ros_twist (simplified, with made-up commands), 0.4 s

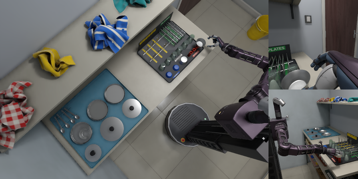R 535 -381 130, 63 44 -64, 71 -66 24, 50, tips 12 8 104, 19 71 105, 6 70 105, -8 34 55, -18 33 50. Base. Camera 434 502 1290, 16 -14 -98, -64 -76 0

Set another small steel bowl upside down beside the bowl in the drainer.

twist: {linear: {x: 0.000, y: -0.033, z: -0.026}, angular: {x: 0.56, y: -0.35, z: 0.21}}
gripper: {position: 0.050}
thumb: {thumb_x: 0.000, thumb_y: 0.000, thumb_z: 0.000}
index: {index_x: 0.000, index_y: 0.000, index_z: 0.000}
middle: {middle_x: 0.000, middle_y: 0.000, middle_z: 0.000}
ring: {ring_x: 0.000, ring_y: 0.000, ring_z: 0.000}
little: {little_x: 0.000, little_y: 0.000, little_z: 0.000}
cmd_vel: {linear: {x: 0.000, y: 0.000}, angular: {z: 0.000}}
